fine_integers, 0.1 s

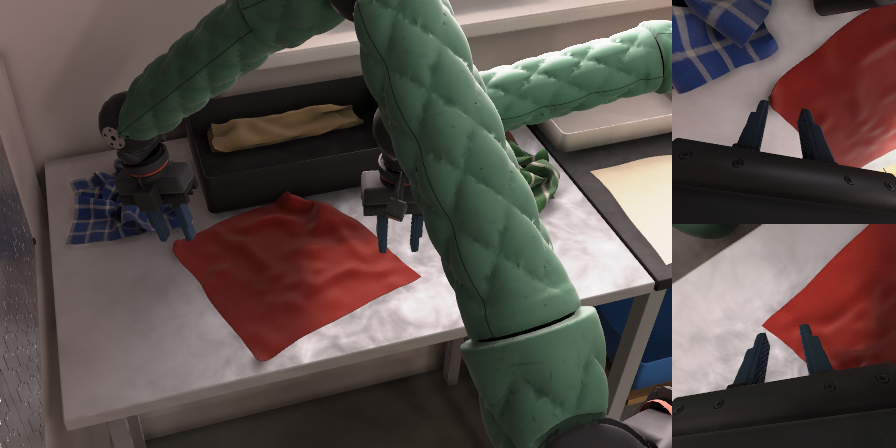R 570 343 87, 0 0 -100, 3 100 0, 36. L 674 682 43, -6 -20 -98, -30 -93 21, 35. Camera -356 519 943, 75 -7 -66, -9 -100 0
56984,34310,8718,-410,-31387,14,3624,67353,68157,4346,28984,-4487,-422,3493

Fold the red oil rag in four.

58437,33747,8206,1051,-31379,34,3624,66474,67810,6896,29225,-3105,-431,3493
